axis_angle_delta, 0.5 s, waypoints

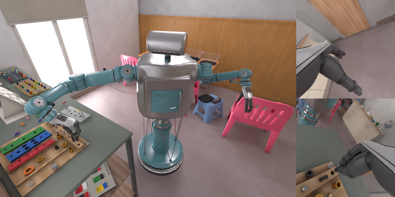R 406 -515 100, 1 5 -100, 9 99 5, 5, tips 16 36 124, 23 53 125, 6 58 125. L 145 540 51, 0 0 -100, -100 0 0, 96, tips 15 12 123, 21 -106 124, 4 -106 125. Base. Camera 951 -137 676, -83 2 -56, 3 100 -1

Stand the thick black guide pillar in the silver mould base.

right position: -9.2 -2.7 5.2; rotation: 0.03 0.03 1.00 10.5; gripper: 0.0; thumb: 0.1 1.7 -0.6; index: -0.2 -0.8 -0.3; middle: -0.1 -1.0 -0.4
left position: 0.0 0.0 0.0
base: 0.0 0.0 0.0
